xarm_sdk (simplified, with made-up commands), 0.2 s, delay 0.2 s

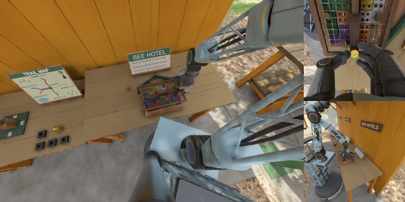R 432 161 145, 4 3 -100, 85 53 5, 22, tips 0 -23 176, 30 17 177, 0 23 178, -30 18 177. Base. Camera -4 224 760, 39 14 -91, 34 -94 0
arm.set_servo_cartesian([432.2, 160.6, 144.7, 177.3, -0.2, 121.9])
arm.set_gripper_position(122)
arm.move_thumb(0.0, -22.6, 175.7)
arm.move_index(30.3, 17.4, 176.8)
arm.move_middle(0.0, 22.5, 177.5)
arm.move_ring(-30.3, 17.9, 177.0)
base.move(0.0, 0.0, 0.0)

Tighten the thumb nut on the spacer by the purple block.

arm.set_servo_cartesian([433.8, 161.5, 144.7, 177.0, -0.3, 87.1])
arm.set_gripper_position(40)
arm.move_thumb(0.0, -15.8, 172.8)
arm.move_index(30.3, 17.2, 176.9)
arm.move_middle(0.0, 19.8, 176.6)
arm.move_ring(-30.3, 18.5, 177.1)
